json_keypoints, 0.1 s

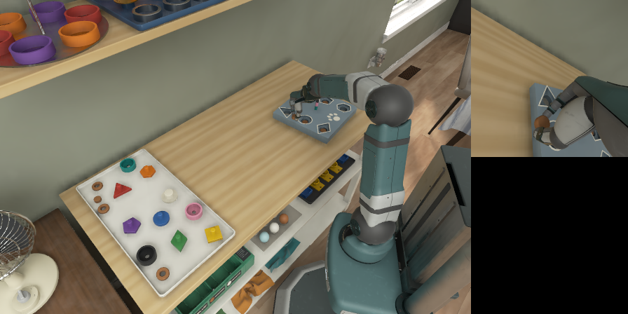R 318 -483 100, 0 0 -100, 44 -90 0, 11, tips 16 26 124, 16 60 126, 7 44 64. Base. Camera 315 545 898, 17 -67 -72, -97 -22 -2
{"arm": {"points": [318.2, -483.9, 219.8, 311.4, -469.4, 99.8, 325.2, -497.2, 99.7], "thumb": [15.5, 26.3, 124.2], "index": [15.8, 60.2, 126.1], "middle": [6.6, 44.3, 64.2]}, "base": [0.0, 0.0, 0.000]}

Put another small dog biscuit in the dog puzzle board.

{"arm": {"points": [273.6, -522.0, 222.7, 270.4, -513.1, 102.6, 277.5, -531.8, 102.7], "thumb": [16.2, 33.8, 122.5], "index": [16.9, 52.3, 123.9], "middle": [6.6, 44.2, 64.0]}, "base": [0.3, 0.0, 0.000]}
